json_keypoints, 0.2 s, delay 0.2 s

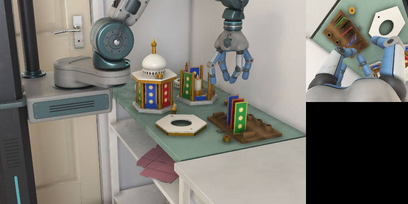R 547 -153 936, -1 1 -100, -8 100 1, 8, tips 0 -14 158, 64 0 158, 0 13 157, -64 0 157. Base. Camera -173 -1286 1304, 34 88 -33, 93 -37 -1
{"arm": {"points": [547.3, -154.4, 1055.5, 547.7, -167.6, 935.4, 545.5, -139.4, 935.6], "thumb": [0.0, -13.8, 158.0], "index": [64.2, 0.0, 157.6], "middle": [0.0, 13.5, 157.5], "ring": [-63.8, 0.0, 157.5]}, "base": [0.0, 0.0, 0.000]}

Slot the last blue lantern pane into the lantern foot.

{"arm": {"points": [547.6, -183.2, 1039.1, 548.3, -197.4, 919.2, 546.8, -169.3, 919.1], "thumb": [0.0, -13.3, 158.0], "index": [64.5, 0.0, 157.6], "middle": [0.0, 13.2, 157.7], "ring": [-63.3, 0.0, 157.5]}, "base": [0.1, 0.0, 0.000]}
